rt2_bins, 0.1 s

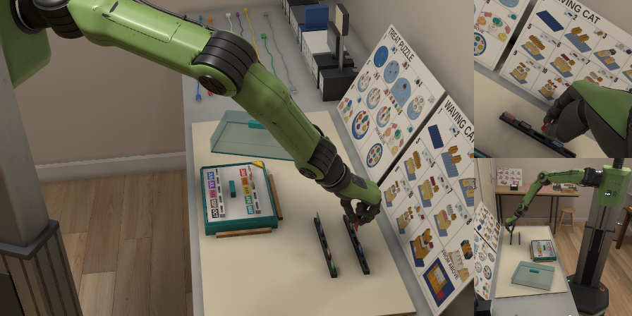R 192 -719 907, 9 5 -100, 43 -90 -1, 0, tips 15 39 124, 24 51 126, 6 52 125, -10 41 57. Base. Camera -890 -872 1789, 77 31 -55, 34 -94 -5

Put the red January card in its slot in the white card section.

0 128 127 127 128 128 128 255 128 128 128 128 128 128 128 128 128 128 128 128 128 128 128
